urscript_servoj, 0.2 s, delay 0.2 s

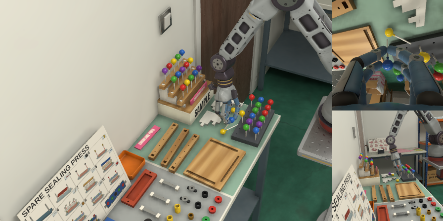R joints -13 32 120 22 39 99, 661 156 103, -21 20 -96, -26 -95 -14, 0, tips 18 -7 146, 18 6 146, -18 19 146, -18 -19 146. Torso joints 463. Base. Camera 158 1352 1350, 41 -61 -68, -86 -51 -7
servoj([-0.2291, 0.5647, 2.0993, 0.3912, 0.6764, 1.7194])
rq_move(255)
set_thumb([0.018, -0.007, 0.146])
set_index([0.018, 0.006, 0.146])
set_middle([-0.018, 0.019, 0.146])
set_ring([-0.018, -0.019, 0.146])
set_torso([0.463])
set_base([0.000, 0.000, 0.0000])

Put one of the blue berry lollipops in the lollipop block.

servoj([-0.2536, 0.7300, 1.8493, 0.2173, 1.1580, 1.7449])
set_thumb([0.018, -0.006, 0.145])
set_index([0.018, 0.003, 0.144])
set_middle([-0.018, 0.014, 0.145])
set_ring([-0.018, -0.014, 0.145])
